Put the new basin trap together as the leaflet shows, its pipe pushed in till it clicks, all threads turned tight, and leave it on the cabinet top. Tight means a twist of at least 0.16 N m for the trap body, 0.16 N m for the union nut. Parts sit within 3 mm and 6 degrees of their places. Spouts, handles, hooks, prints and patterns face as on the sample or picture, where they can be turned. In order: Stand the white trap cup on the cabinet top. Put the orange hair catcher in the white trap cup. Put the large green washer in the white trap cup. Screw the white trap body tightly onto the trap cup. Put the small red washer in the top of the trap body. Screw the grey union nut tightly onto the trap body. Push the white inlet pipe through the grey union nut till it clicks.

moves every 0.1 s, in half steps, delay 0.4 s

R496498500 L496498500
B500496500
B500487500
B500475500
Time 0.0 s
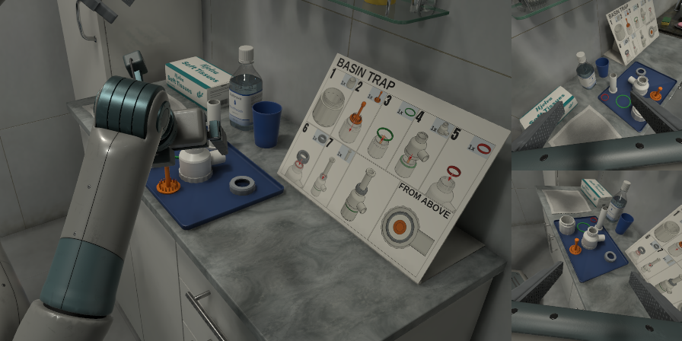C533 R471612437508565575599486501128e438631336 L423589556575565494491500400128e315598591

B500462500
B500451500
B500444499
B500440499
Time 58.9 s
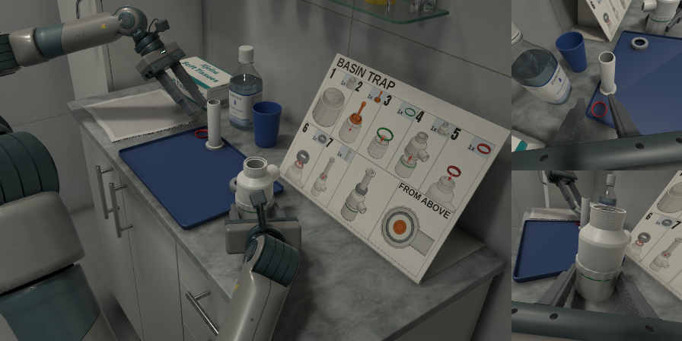C533 R501659461490533594599500511071e473671328 L465649546563572469455500411044e341616554

hold
hold
hold
L500498498
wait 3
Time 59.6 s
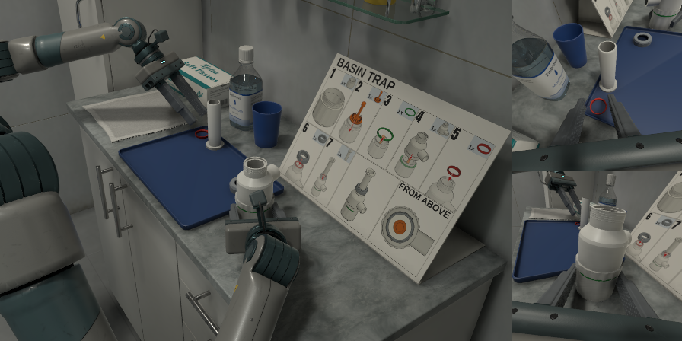C533 R501659461490533594599500511071e473671328 L465653546564571469456500410044e340620553

L498496498500500500460
L498496498500500500460
L498498498500500500462
hold
L500500498
L506512496
L512524493
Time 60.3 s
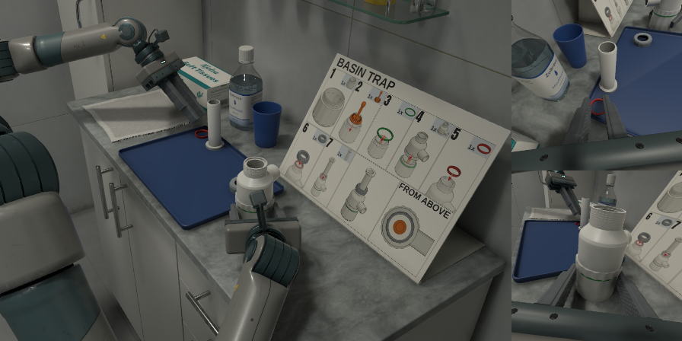C533 R501659461490533594599500511071e473671328 L466653546564571469456500410008e340620553

L515536491
L515538491
L510534493
L504526496
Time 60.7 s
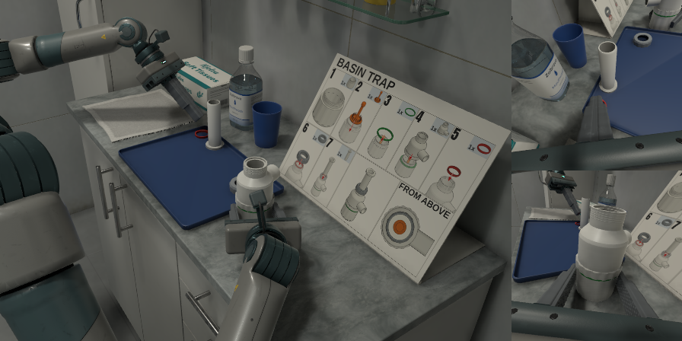C533 R501659461490533594599500511071e473671328 L466653546564571469456500410000e340620553

L495514490
L491504485
L484498477
L484498473
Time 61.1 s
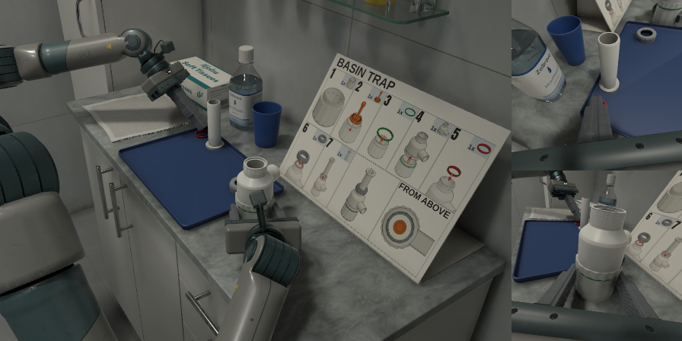C533 R501659461490533594599500511071e473671328 L469660545563571469456500410000e343623552

L482498471
L482498471
L484498473
L486496477
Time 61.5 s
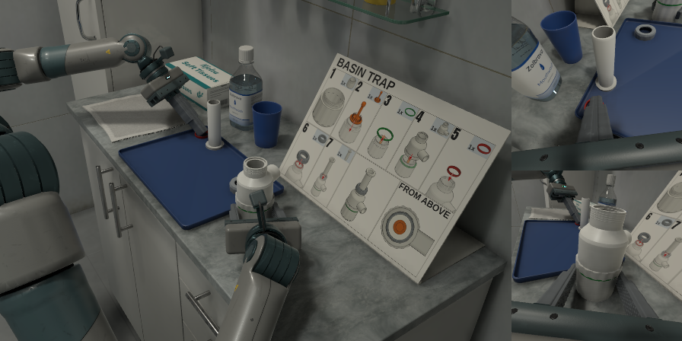C533 R501659461490533594599500511071e473671328 L468662543563571469456500410000e341625551

L491488487
L494476496500500500540
L495464508500500500540
L491460517500500500540
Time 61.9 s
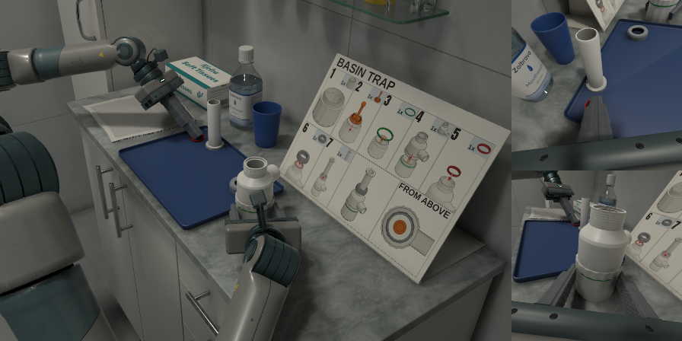C533 R501659461490533594599500511071e473671328 L465662538564571469456500410000e338625551

L489460519500500500516
L487464517
L491476511
hold
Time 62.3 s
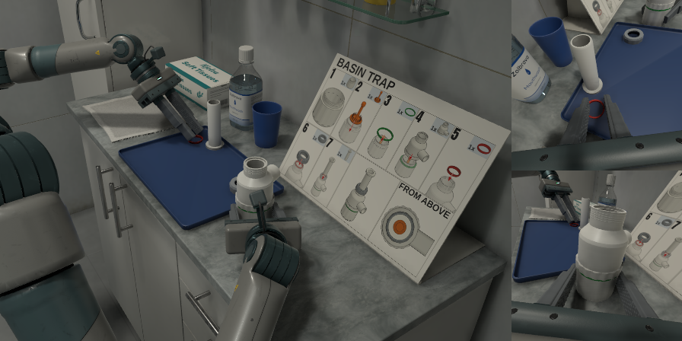C533 R501659461490533594599500511071e473671328 L464659537564571469457500410040e337624552

hold
hold
L502512494
L505528490
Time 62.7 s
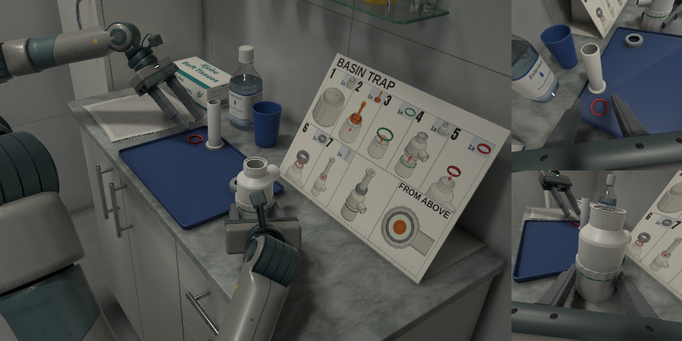C533 R501659461490533594599500511071e473671328 L462653540563571469457500410056e336621553

L509540487500500498500
L511540487
L509532489
L506522494
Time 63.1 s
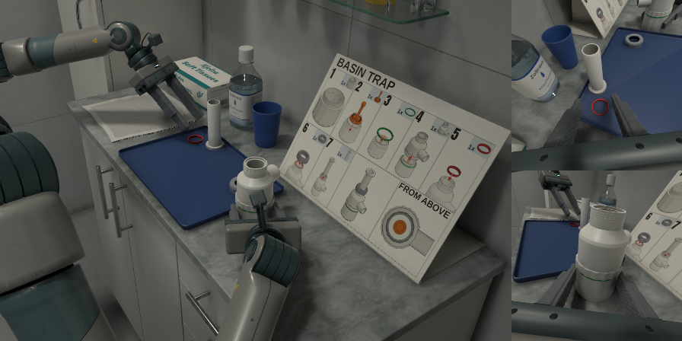C533 R501659461490533594599500511071e473671328 L463654540563571469457500410056e336621553

L502512496
hold
hold
L498498500
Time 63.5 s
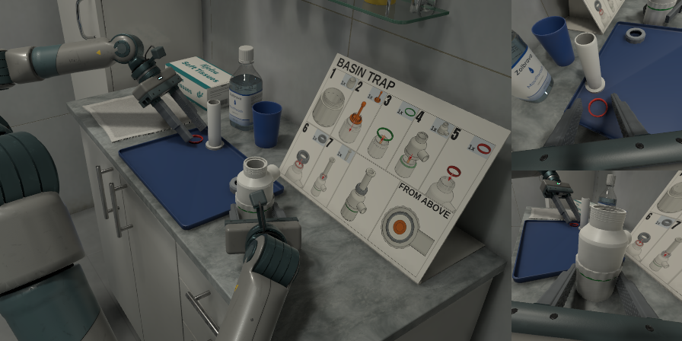C533 R501659461490533594599500511071e473671328 L465661538564570469456500410056e337625551

L498498500500500500460
L498498500500500500460
L498498500500500500460
L498498500500500500490
L498486498500500500490
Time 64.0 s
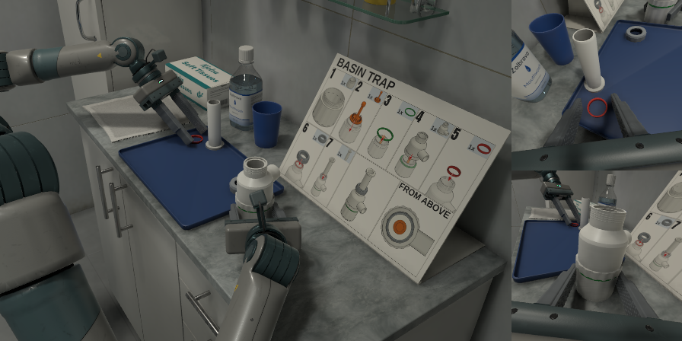C533 R501659461490533594599500511071e473671328 L465662537564570469457500410056e338626551

L498464498500500500490
L498430498
L498400500500498500500
L498380500500496500500
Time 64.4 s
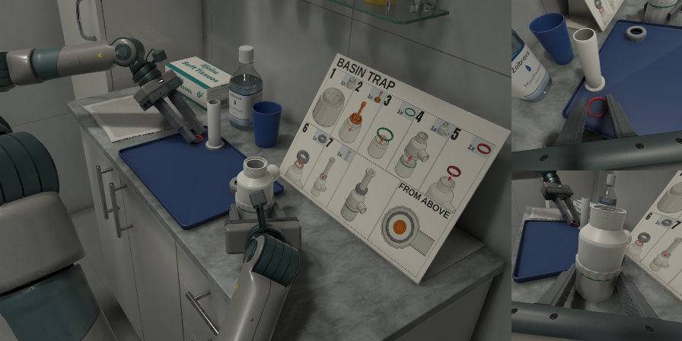C533 R501659461490533594599500511071e473671328 L465662538564570469456500410037e338626551

L498372498
L501372490500496500500
L508374477500496500500
L519388457500494500500
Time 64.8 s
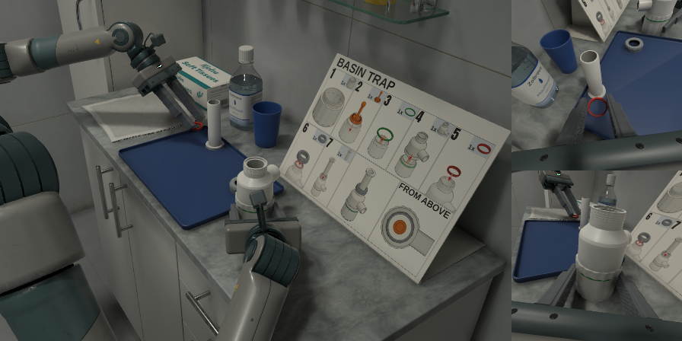C533 R501659461490533594599500511071e473671328 L465650538564570470457500410037e338621553

L531408432500492500500
L542432409500490500500
L547456395500490500500
L550474388500492498500
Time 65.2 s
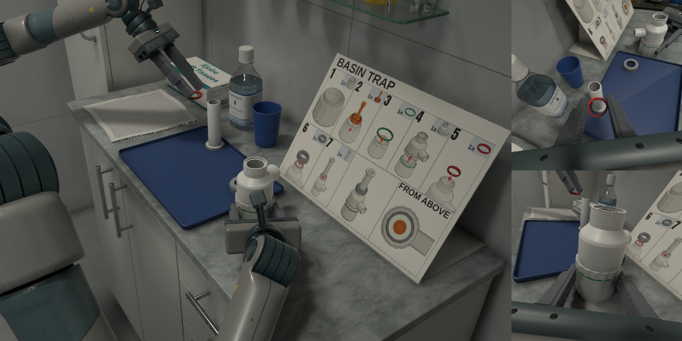C533 R501659461490533594599500511071e473671328 L466628536565571471460500408037e341610555

L552488384500492498500
L552498384500492498500
L552506384500490500500
L552510384500492500500
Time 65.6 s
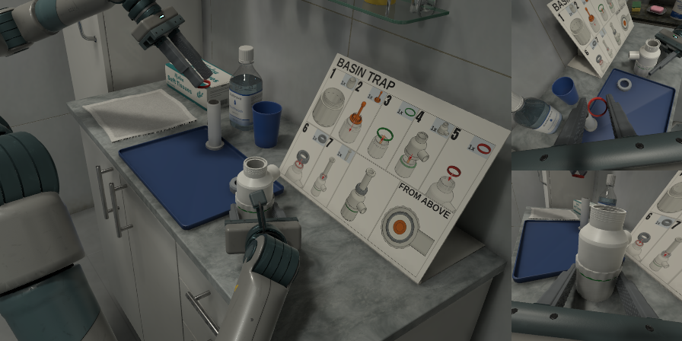C533 R501659461490533594599500511071e473671328 L473617521566571476465500406037e351602556

L552514384500492498500
L550516384500492498500
L550516386500490498500e599500449
L550516386500492500500e600498443
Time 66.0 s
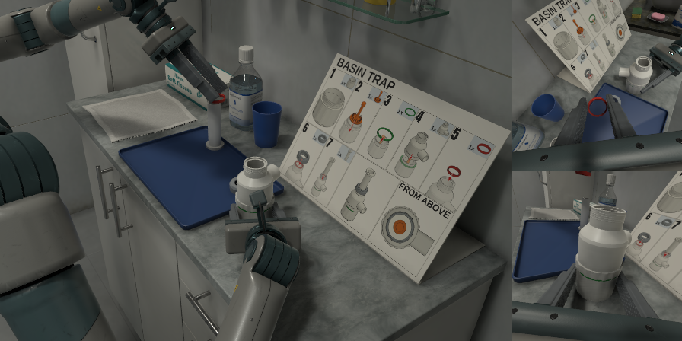C533 R501659461490533594599500511071e473671328 L483617501567571479470500404037e365601552

L550516386500492500500e602498435
L549516390498492500500e594504433
L543514399498492498500
L533516420500494498500
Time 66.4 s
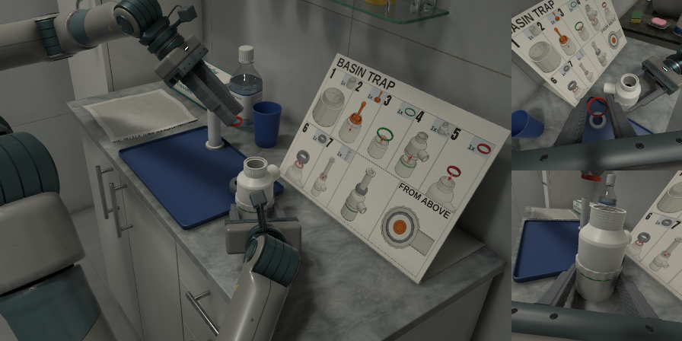C533 R501659461490533594599500511071e473671328 L492620481569571483475500403037e382601545

L519522451
L508520475
hold
hold
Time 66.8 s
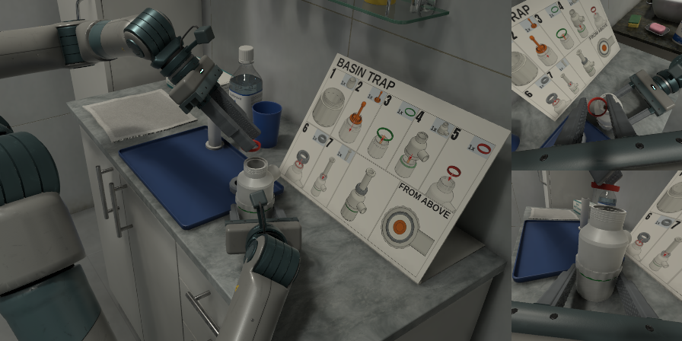C533 R501659461490533594599500511071e473671328 L501623462569571486480500402037e399601534

hold
L496498500
L496500500
L496504500
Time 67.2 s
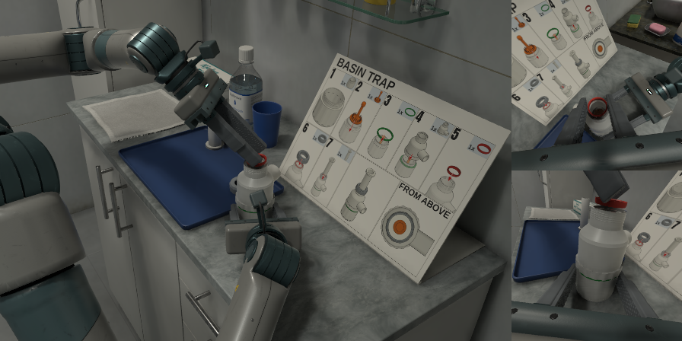C533 R501659461490533594599500511071e473671328 L503627458570570487481500402037e404603529

L498506500
L498508500
L498506500
hold
hold
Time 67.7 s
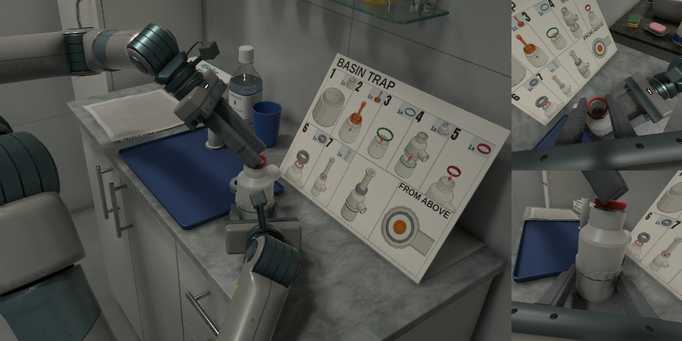C533 R501659461490533594599500511071e473671328 L503627458570570486481500402037e404603529

L498500500
hold
hold
L498500500500500500514
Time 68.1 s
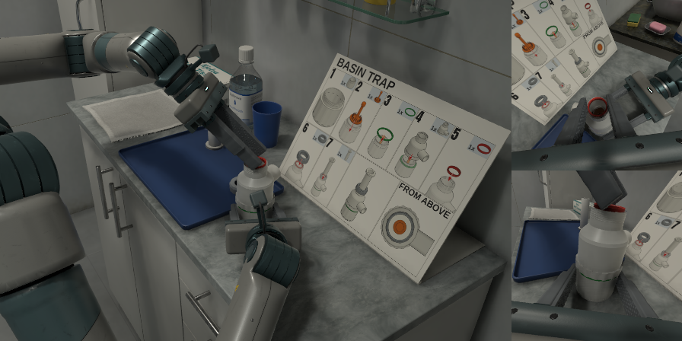C533 R501659461490533594599500511071e473671328 L503628458570570486481500402037e404604529

hold
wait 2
L494488502
L486476507500498502500
L484470523501496512522
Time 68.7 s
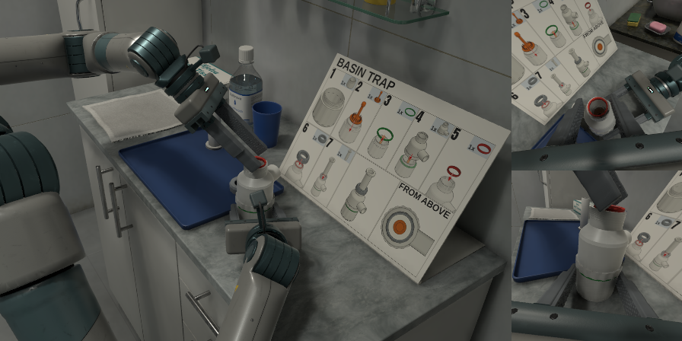C533 R501659461490533594599500511071e473671328 L503629458570571486481500402051e403604529

L483474543502492524500
L484482561502488536500
L483486569503486542500
L481490571503486544500
